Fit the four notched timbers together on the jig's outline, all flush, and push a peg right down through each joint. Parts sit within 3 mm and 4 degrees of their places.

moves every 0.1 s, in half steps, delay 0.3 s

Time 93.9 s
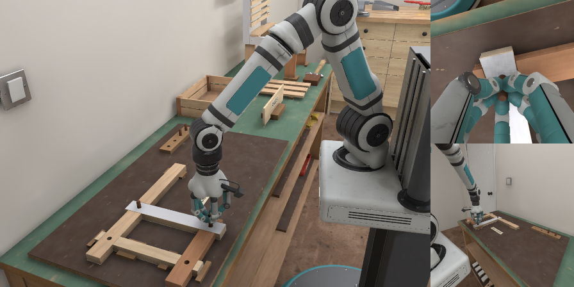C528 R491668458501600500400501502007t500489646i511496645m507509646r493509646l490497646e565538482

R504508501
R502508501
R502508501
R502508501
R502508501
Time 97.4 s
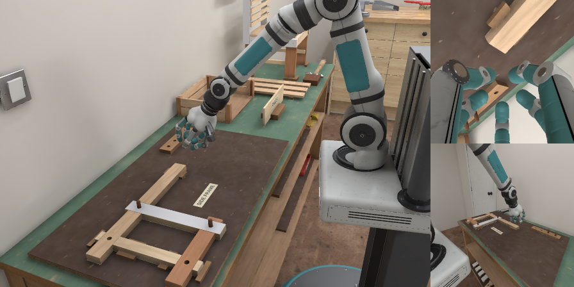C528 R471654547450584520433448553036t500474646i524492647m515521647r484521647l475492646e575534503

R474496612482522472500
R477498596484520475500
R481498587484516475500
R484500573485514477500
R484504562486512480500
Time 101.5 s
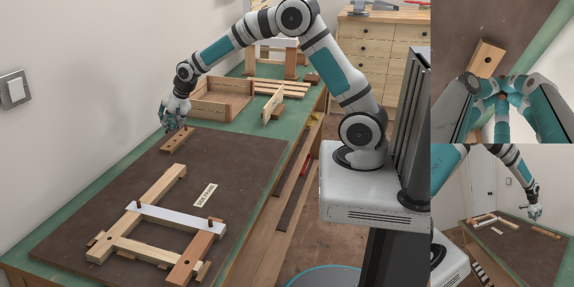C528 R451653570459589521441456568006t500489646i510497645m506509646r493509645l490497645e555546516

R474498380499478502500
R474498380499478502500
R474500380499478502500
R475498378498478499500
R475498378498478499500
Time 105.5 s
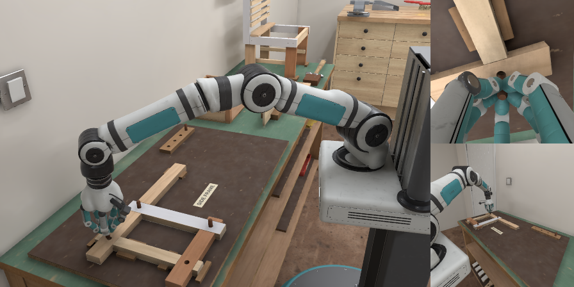C528 R423666448493600505401493509006t500489645i511496645m507509646r494509645l490497645e523580472

R506498502505500510500
R506498502506500513500
R505502504
R503506503
R501510503
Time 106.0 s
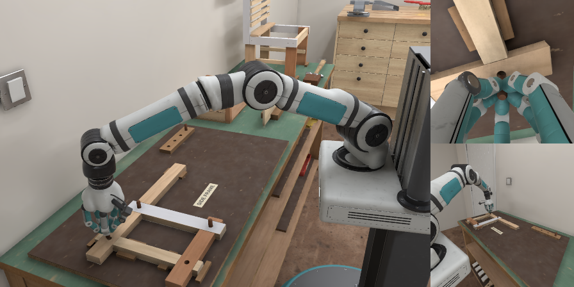C528 R423667448490599507401489509006t500489645i511496645m506509646r493509645l490497645e525577471

R501514503
R501518503500500500500
R502498501r513483486l520506486
R501498503
hold
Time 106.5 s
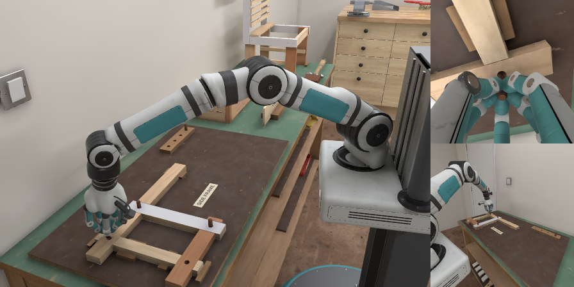C528 R423667448486599508401485509006t500489645i510496645m506509645r493508645l490497645e526576471

hold
hold
hold
hold
R500498504
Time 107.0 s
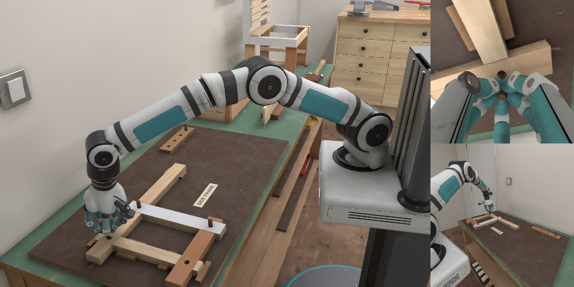C528 R423667448486599508401486509006t500489646i510496645m506509645r493508645l490496645e526576471

R500496506
R500500506
R501504503
R502510501
R502514501
R502516501
R502520501
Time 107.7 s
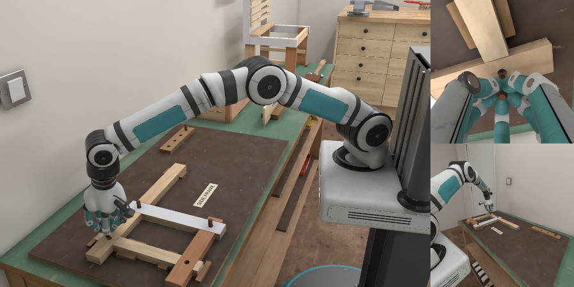C528 R423667449486599508401486509006t500489645i510496645m506509645r493509645l490496645e526576471

R501498503
hold
hold
hold
hold
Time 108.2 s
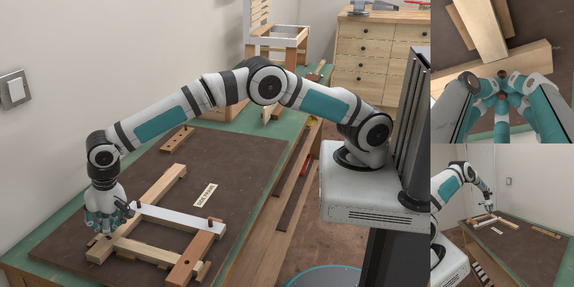C528 R423667449486599508401486509006t500489645i511496645m506509645r493508645l490496645e526576471

hold
R500498504497500497500
R500496504495500492500
R500494504491500488500
R502492501488500487500
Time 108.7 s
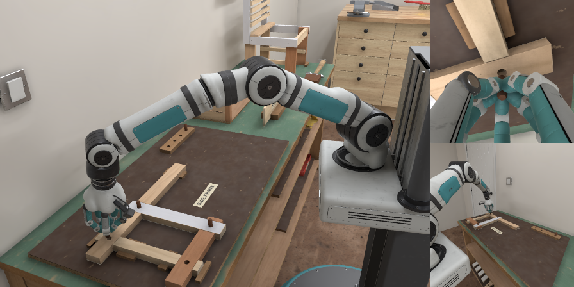C528 R423667449486599508401486509006t500489645i510496645m506509645r493508645l490497645e526576471

R502494501488500487500
R504496501491500488500
R504502501494500493500
R502506501
R502508501
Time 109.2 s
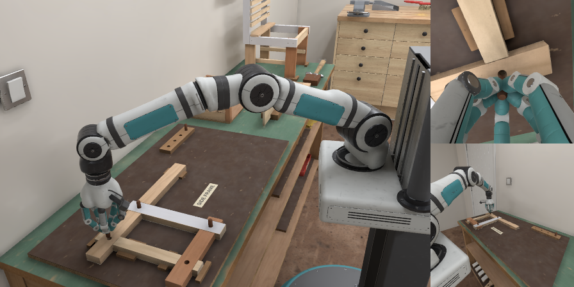C528 R423666449497600500401497510006t500489645i511497645m506509645r493509645l490496645e522582473

R502508501
R504508501
R503510503
R501508503500500500500
R502508501
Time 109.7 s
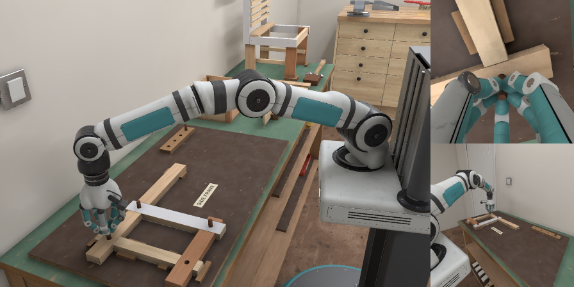C528 R423668449500600497400500510006t500489645i511497645m506509645r493509645l490496645e520585474

R504508501
R503510503
R501510503
R501510503
R504510501
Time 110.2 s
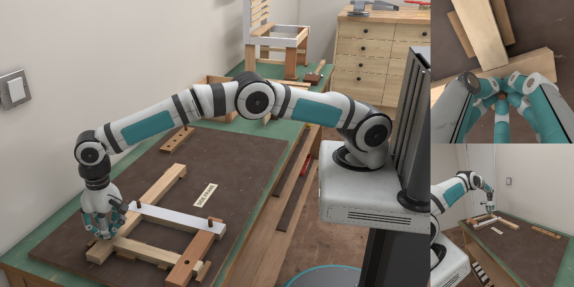C528 R423671449500600497400501510006t500489645i511497645m506509645r493509645l490497645e520586474

hold
hold
R504506501503500499500t500512493i483505489m489485488r510486489l516506489
R504502501506500500500t500505497i493502496m496494496r504494496l506502496
Rt500499500i501500500m501500500r500501500l500499500
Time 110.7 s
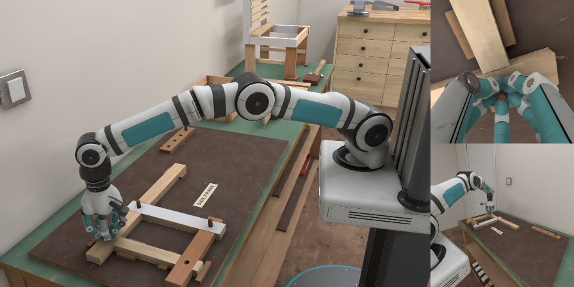C528 R423672449500600497400500510006t500489645i511497645m506509645r493509645l490496645e520587474

R504502501
Rt500499500m500501500r500501500l500500499
R504498501i500500499l499500499
R504488501t500498499i502499499m501502499r498502499l498500499
R504474501t500493500i506498500m504506500r496505500l493498501
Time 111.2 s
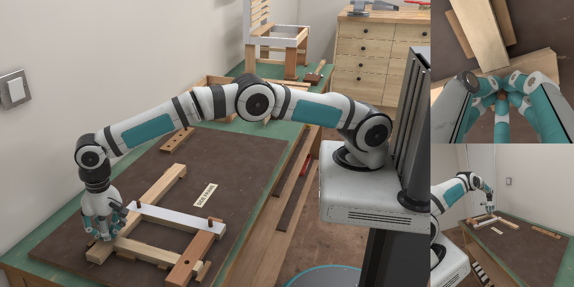C528 R423672449500600500400500510009t500487646i512496646m508510646r493510646l489496645e520587473

R503448503t500489500i511496501m507510500r493509500l489497501
R502426505499500504500t500490501r494509501l490497502
R508426520498504512500i507498501m504506501l493498501
R513442539495506519500r498503501
R518466556493508525500
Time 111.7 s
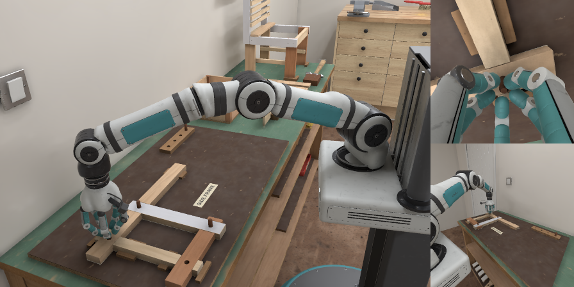C528 R423667449500600500400500510022t500480646i518494645m511515646r489515645l482494645e521584473

R521488565493510530500
R522498568495512532500
R525498582494514534500
R531500596495516537500
R535500609494518538500
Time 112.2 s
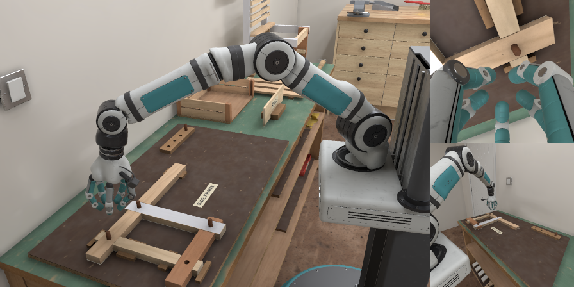C528 R425655460480598496403481516035t500474646i525492646m515521647r485521646l476492646e534561480

R535500615496520539500
R533500619500520530500
R533500619500520517500
R532500621502522507500
R532500622502522501500
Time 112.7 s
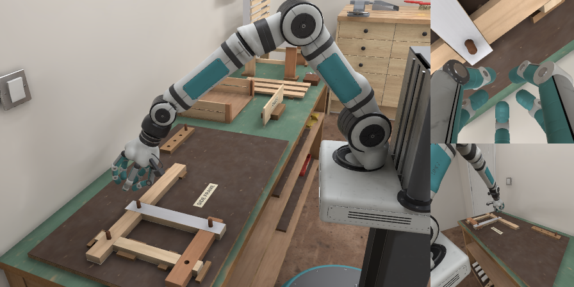C528 R432654487447585497420450533035t500474646i525492646m515521647r485521646l476492646e551545491

R532500622501520498500
R530498622501520498500
R531498620503522499500
R532498621502522501500
R532500621502522501500
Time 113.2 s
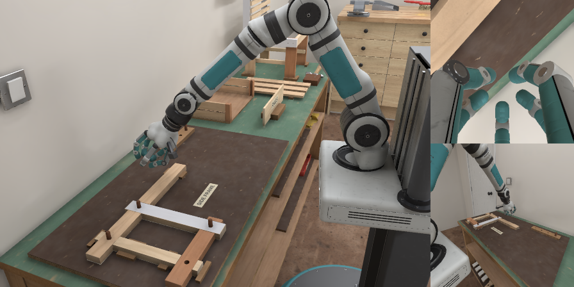C528 R440655521441580509431444547035t500474646i525492646m515521647r485521646l476492646e557542501

R532500622502522501500
R530498622501522498500
R530498622496520492500
R530498622492520482500
R530498622487522472500
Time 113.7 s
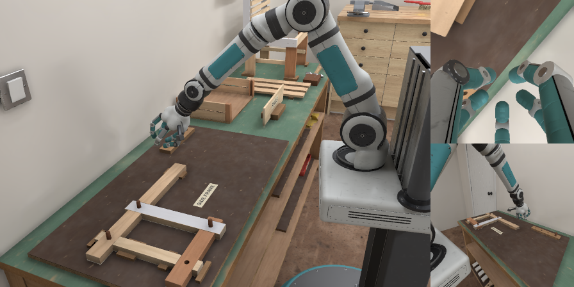C528 R449655554444580522442444559035t500474646i525492646m515521647r485521646l476492646e559542510

R528498615482520468500
R523496604480518467500
R521496595479516469500
R518500579480514473500
R515504563483510477500
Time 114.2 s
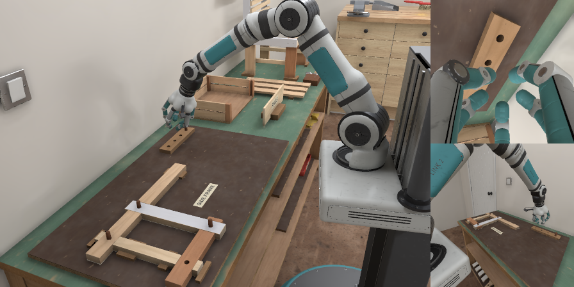C528 R457655587465591521446462575035t500474646i525492646m515521647r485521646l476492646e554550524

R514504556485510477500
R511518547486508480500
R508540535487506484500
R506542519493504491500
R504530508
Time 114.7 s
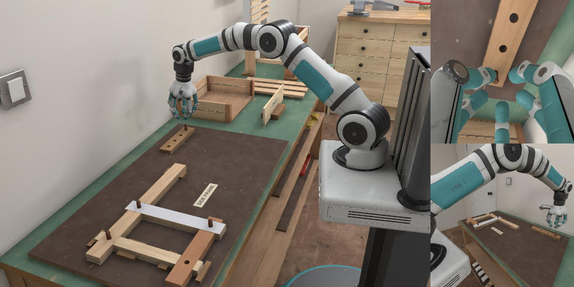C528 R462656608492599506450491586035t500474646i525492646m515521647r485521646l476492646e543570540

R502512501500500500500
hold
R501498498
hold
hold
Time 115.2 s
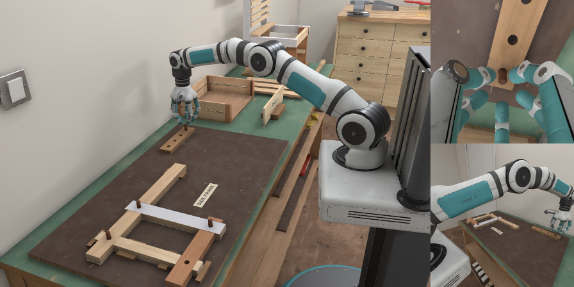C528 R464665614500600500452501588035t500474646i525492646m515521647r485521646l476492646e539585547

hold
hold
R501496496
hold
R501498496
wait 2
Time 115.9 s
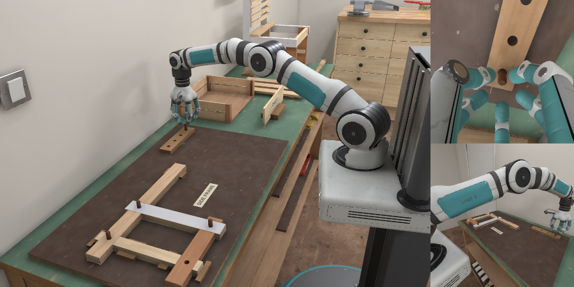C528 R464665613500600500452500588035t500474646i525492646m515521647r485521646l476492646e539585547

R501508498t500502500i498500500m499498500r501499500l501500500
R501518498t500505500i495501500m497495500r503496500l504502500
R501522498502500501500t500508500i492502500m495493500r505493500l508503500
R501520498t500510500i490503500m494491500r506491500l510503500
R503516497t500504500i496502500m499498499r502497500l504501500
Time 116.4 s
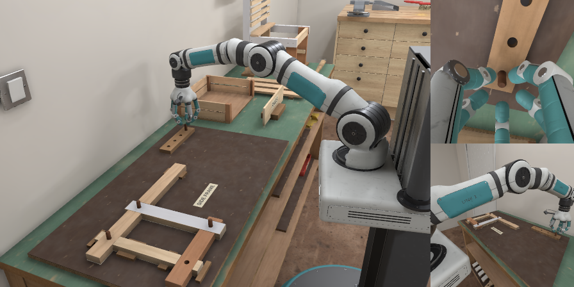C528 R464667613500600500452501588034t500475646i524492646m514520647r485520646l476492646e539585547

R503510499t500508496i488504494m492489493r507490494l511503494
R503504499t500501500i499501500m499498500r501499500l501500500
Rt500503501i497501501m499498501r502498501l502501501
Rt500503498i495502497m497497497r503496497l505502497
R501496498t500517490i477508484m486481484r514480484l523508485
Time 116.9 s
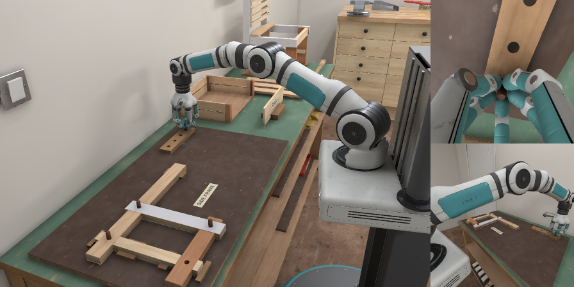C528 R463671613500600500452500588010t500487645i512496645m507510644r492510644l487496644e538586547

R501488498t500525481i466511470m479472471r521471470l533511471
R503474499t500525482m480473472l533511472
R503448499i467510471m480473472r520472471l533510472
R502426494501500503500t500525481i467511471l533510471
R503428480505496508500
